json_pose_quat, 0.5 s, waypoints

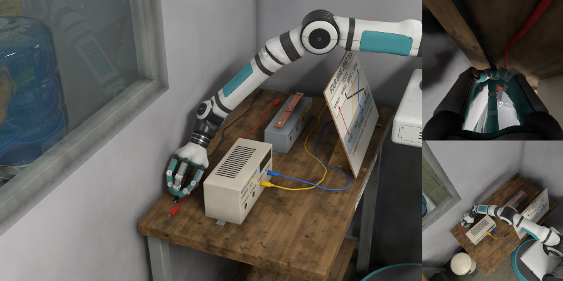R 737 353 30, 16 67 -72, -68 61 41, 10, tips 0 -13 147, 10 -2 146, 8 11 147, -8 10 147, -12 -4 147. Base. Camera -12 1611 1069, 38 -77 -51, -91 -42 -5
{"arm": {"position": [0.737, 0.353, 0.030], "rotation": [0.206, -0.318, 0.872, 0.311], "gripper": 0.010, "thumb": [0.000, -0.013, 0.147], "index": [0.010, -0.002, 0.146], "middle": [0.008, 0.011, 0.147], "ring": [-0.008, 0.010, 0.147], "little": [-0.012, -0.004, 0.147]}, "base": [0.000, 0.000, 0.000]}

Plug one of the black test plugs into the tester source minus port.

{"arm": {"position": [0.727, 0.354, 0.028], "rotation": [0.201, -0.315, 0.873, 0.314], "gripper": 0.039, "thumb": [0.000, -0.033, 0.145], "index": [0.036, -0.013, 0.147], "middle": [0.016, 0.022, 0.147], "ring": [-0.016, 0.022, 0.147], "little": [-0.026, -0.009, 0.147]}}
